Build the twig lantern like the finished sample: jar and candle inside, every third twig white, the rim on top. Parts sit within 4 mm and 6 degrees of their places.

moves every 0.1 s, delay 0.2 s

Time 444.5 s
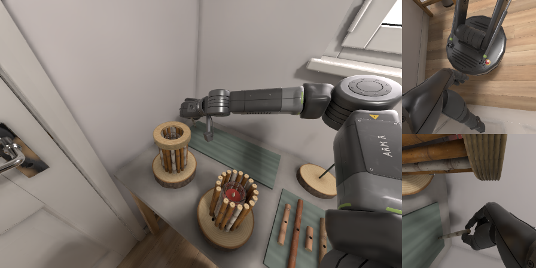C540 R495587378510569572401501514002t515535625i516559626m507544572r490541564l479539558e585532316 L425658232452588496412452502096t515512623i521394624m504394625r487393622l472396602e384596175 E476532

R500499499
hold
hold
R500489499t501505498i501493498m500500499
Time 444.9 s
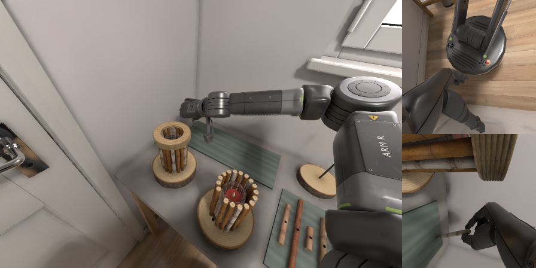C540 R495587378510568572401500514002t515535625i516559626m507544572r490541564l479539558e585532316 L425658232452588496412452502096t515512623i521394624m504394625r487393622l472396602e384596175 E476532

R500478499t501510497i502489496m500500497r500500497l500500498
R500467499t501511496i502488495e501481493
R501467499t501512496i502488496m500500497l501500498e500481493
R501481499m500500497r500500497l501501498
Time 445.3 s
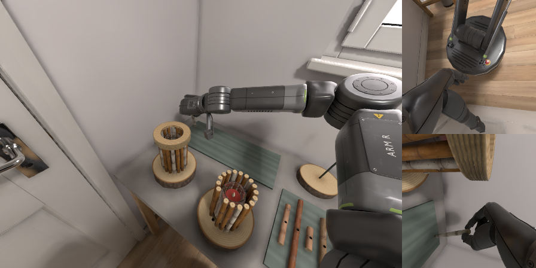C540 R495580378510568572401500514001t515535624i516557625m507544570r490541562l479539556e585528315 L425658232452588496412452502096t515512623i521394624m504394625r487393622l472396602e384596175 E476532

R501500499m500500497l501501498
R500507500m500500497r500501497l500500498
Rm500500497r500501497l500500498
hold
